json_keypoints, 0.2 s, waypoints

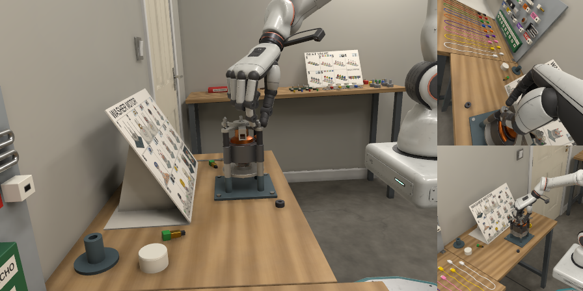R 513 39 994, 4 4 -100, 68 73 6, 6, tips 21 46 177, 22 86 178, 9 62 105, -14 57 93, -30 56 84. Base. Camera 599 871 1165, 2 -96 -27, -100 0 -6
{"arm": {"points": [507.7, 34.0, 1113.6, 504.0, 29.6, 993.1, 521.8, 48.9, 994.7], "thumb": [21.3, 46.4, 176.6], "index": [22.0, 86.1, 177.7], "middle": [9.3, 61.9, 105.4], "ring": [-13.7, 56.6, 93.5], "little": [-29.9, 55.5, 84.2]}, "base": [0.0, 0.0, 0.000]}

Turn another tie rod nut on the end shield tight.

{"arm": {"points": [507.2, 34.3, 1113.6, 505.8, 32.0, 993.2, 519.5, 47.0, 994.5], "thumb": [21.3, 51.4, 176.6], "index": [22.0, 83.1, 178.7], "middle": [9.2, 61.8, 105.5], "ring": [-13.8, 56.8, 93.5], "little": [-29.5, 55.4, 84.2]}, "base": [0.1, 0.0, 0.000]}
